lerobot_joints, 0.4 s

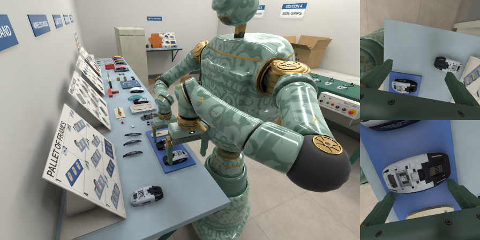R joints 48 39 -74 125 87 -113 27, 323 -130 32, 1 5 -100, 100 -4 1, 103. L joints 83 53 -77 130 125 -120 24, 366 203 200, 0 0 -100, 100 -5 0, 103. Torso joints 341. Base. Camera 564 584 583, -35 -79 -51, -92 40 2
{"right_j1.pos": 47.8, "right_j2.pos": 39.4, "right_j3.pos": -74.3, "right_j4.pos": 124.6, "right_j5.pos": 87.5, "right_j6.pos": -113.3, "right_j7.pos": 27.3, "right_grip.pos": 93, "left_j1.pos": 82.9, "left_j2.pos": 53.0, "left_j3.pos": -77.0, "left_j4.pos": 130.4, "left_j5.pos": 125.4, "left_j6.pos": -119.5, "left_j7.pos": 23.7, "left_grip.pos": 93, "t1.pos": 341.1, "forward.pos": 0.0, "left.pos": 0.0, "turn_left.pos": 0.0}

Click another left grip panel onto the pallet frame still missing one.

{"right_j1.pos": 59.3, "right_j2.pos": 43.0, "right_j3.pos": -72.9, "right_j4.pos": 131.1, "right_j5.pos": 104.5, "right_j6.pos": -120.9, "right_j7.pos": 38.9, "right_grip.pos": 93, "left_j1.pos": 82.9, "left_j2.pos": 52.9, "left_j3.pos": -77.0, "left_j4.pos": 130.4, "left_j5.pos": 125.4, "left_j6.pos": -119.5, "left_j7.pos": 23.7, "left_grip.pos": 93, "t1.pos": 341.3, "forward.pos": 0.2, "left.pos": 0.0, "turn_left.pos": 0.0}
